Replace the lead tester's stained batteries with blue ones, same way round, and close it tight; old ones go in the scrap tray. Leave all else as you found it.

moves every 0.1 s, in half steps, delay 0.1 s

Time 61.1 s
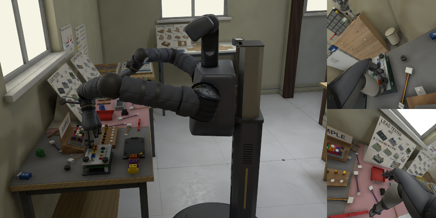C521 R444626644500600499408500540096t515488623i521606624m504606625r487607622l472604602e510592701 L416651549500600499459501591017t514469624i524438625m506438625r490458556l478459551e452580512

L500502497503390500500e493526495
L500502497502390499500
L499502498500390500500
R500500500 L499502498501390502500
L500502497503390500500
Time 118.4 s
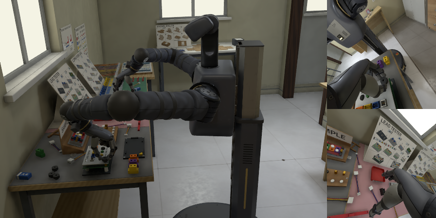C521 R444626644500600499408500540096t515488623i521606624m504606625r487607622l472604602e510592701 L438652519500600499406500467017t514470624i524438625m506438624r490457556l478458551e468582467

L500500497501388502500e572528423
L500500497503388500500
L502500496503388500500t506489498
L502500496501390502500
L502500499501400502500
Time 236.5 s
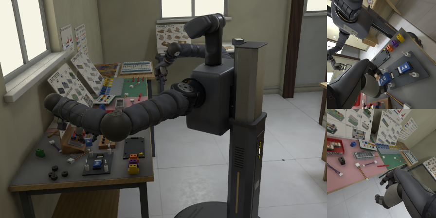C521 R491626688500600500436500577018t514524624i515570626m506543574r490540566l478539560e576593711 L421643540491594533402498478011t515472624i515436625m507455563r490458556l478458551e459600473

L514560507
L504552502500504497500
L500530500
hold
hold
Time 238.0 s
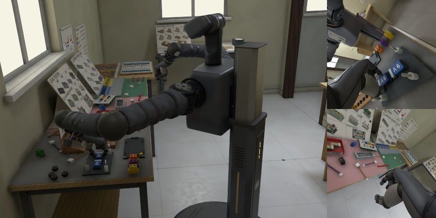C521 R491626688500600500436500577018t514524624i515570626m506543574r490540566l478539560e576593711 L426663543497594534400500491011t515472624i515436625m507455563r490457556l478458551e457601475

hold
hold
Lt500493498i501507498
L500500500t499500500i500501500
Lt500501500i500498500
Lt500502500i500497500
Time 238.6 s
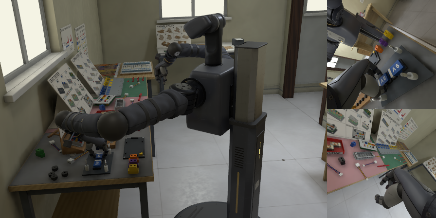C521 R491626688500600500436500577018t514524624i515570626m506543574r490540566l478539560e576593711 L426663543497594534400500491012t515472624i515435625m507455563r490457556l478458551e457601475

Lt500503500i500497500
hold
Li500498500m500501503r500501502l500501501
Lm500500506r501504503l501503503
L500494500m499500506r500501505l501502505
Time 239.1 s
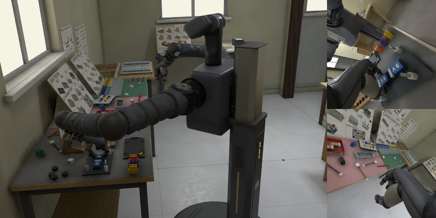C521 R491626688500600500436500577018t514524624i515570626m506543574r490540566l478539560e576593711 L426663543497594534400500491017t514476624i515431625m507456565r490458557l478459551e457601475

L500482500t501501500i500499500m499500506r500501503
L500472500m500501505r500499505l500500502
L500466500l500500502
L502456499m500500502r500499503
L500444500m500500501r500500502l500500502
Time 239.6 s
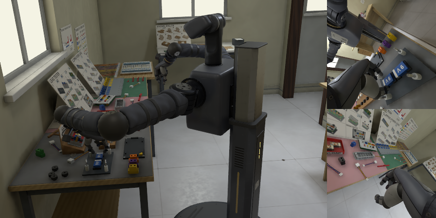C521 R491626688500600500436500577018t514524624i515570626m506543574r490540566l478539560e576593711 L426658543497594534400500491019t515477624i515430625m507457573r490459563l478461556e457601475

L500442500
L500450500m500500501l501500502
L501466502r500501501
L501486502
hold
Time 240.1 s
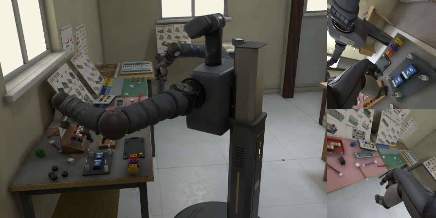C521 R491626688500600500436500577018t514524624i515570626m506543574r490540566l478539560e576593711 L426644543497594534400500491019t515477624i515430625m507457574r490459565l479461559e458600474

hold
L500474500500502500500
L498446507500506500500t500505500i500495500
L497436534496526501500t500508500i500493500
L492442563490552500500e429452581
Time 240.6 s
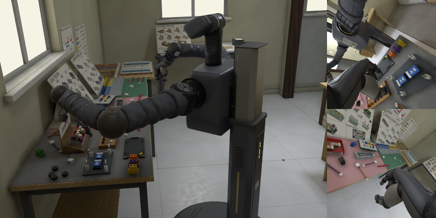C521 R491626688500600500436500577018t514524624i515570626m506543574r490540566l478539560e576593711 L426636544498594534400500495022t515479624i515427625m507457574r490460566l479461559e457599475

L488462590486572501500e414440619
L490482604484582505500e422430641
L493490614484590508500e442404666
L492488620485596513500e469388686
L493488614487600516500e497402676
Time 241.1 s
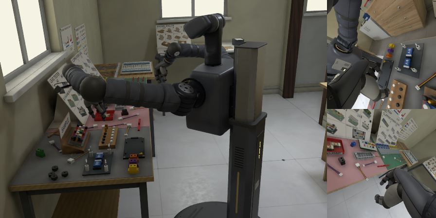C521 R491626688500600500436500577018t514524624i515570626m506543574r490540566l478539560e576593711 L424629570513598516424500565030t515484624i515423625m507457574r490460566l479461559e438581509

L495490608491602515500e513432652
L497494585496602514500e518460607
L498496561500602510500e522464562
L499496542502602506500e523460528
L500498531502604506500e517468502
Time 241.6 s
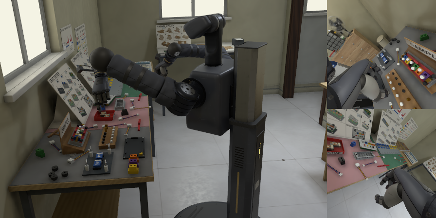C521 R491626689500600500436500577018t514524624i515570626m506543574r490540566l478539560e576593711 L423627592508600500500500600030t515484624i515423625m507457574r490460566l479461559e440563544

L500498528502604506500e509480477
L499498527504602505500e504490461
L497498525505602503500e498500447
L500498526504602502500e491514435
L501498523504596502500e490520431
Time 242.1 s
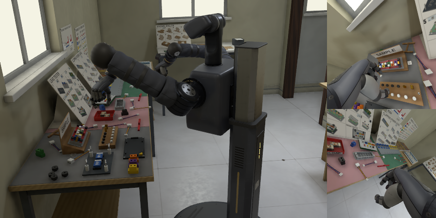C521 R491626688500600500436500577018t514524624i515570626m506543574r490540566l478539560e576593711 L422626601502600497588500547030t515484624i515423625m507457574r490460566l479461559e443558537

L499498521506586501500e493522431
L500498518506572501500e496522439
L499498514504556499500e498520453
L499500508503534500500
hold
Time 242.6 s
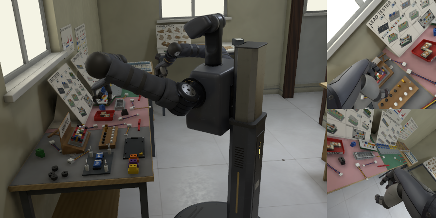C521 R491626688500600500436500577018t514524624i515570626m506543574r490540566l478539560e576593711 L422626606500600499598500481030t515484624i515423625m507457574r490460566l479461559e441563522

L500500500502502499500
hold
hold
hold
B500500496
B500500488
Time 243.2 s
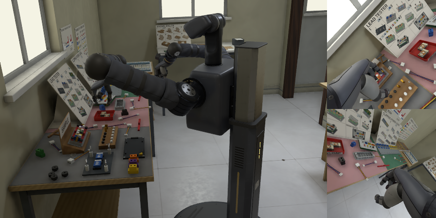C521 R491626688500600500436500577018t514524624i515570626m506543574r490540566l478539560e576593711 L422626606500600500598500478030t515484624i515423625m507457574r490460566l479461559e441564520

B500500477
L501500502 B500500467
R503500503 L503500503 B500500457
B500500448
R503500500 B500500440
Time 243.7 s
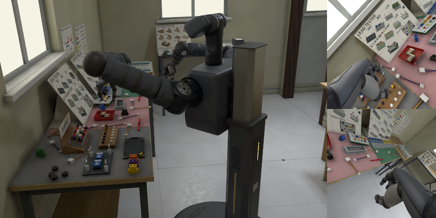C521 R505626696500600500445500584018t514524624i515570626m506543574r490540566l478539560e589593708 L427626622500600500594500467030t515484624i515423625m507457574r490460566l479461559e436564532

B500500434
L501500502 B500500429
B500500425
R503500500 B500500422
B500500421
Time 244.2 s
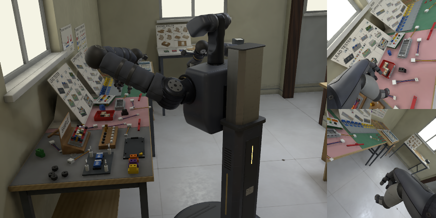C521 R540626706500600500469500595018t514524624i515570626m506543574r490540566l478539560e623593696 L445626655500600500582500443030t515484624i515423625m507457574r490460566l479461559e430564565

B500500421
L500498500 B500500423
B500500427
B500500432
B500500437
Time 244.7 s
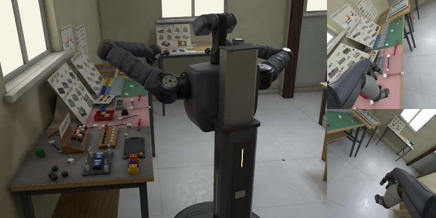C521 R579626706500600500498500600018t514524624i515570626m506543574r490540566l478539560e657593672 L473626685500600500563500422030t515484624i515423625m507457574r490460566l479461559e434564603

B500500444
R497500500 L499500498 B500500453
B500500463
B500500473
R497498500 L496500498 B500500483
